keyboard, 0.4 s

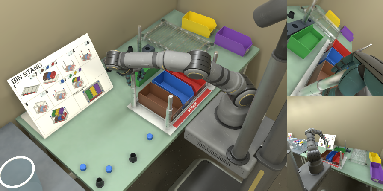R -33 969 962, 0 100 1, 77 -1 64, 39, tips 10 10 104, 16 61 105, 3 61 105. Base. Camera 1146, 1 74 67, 100 -1 0

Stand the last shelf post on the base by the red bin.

> r3 q4 x4 thumb 1 3 0 index 1 0 1
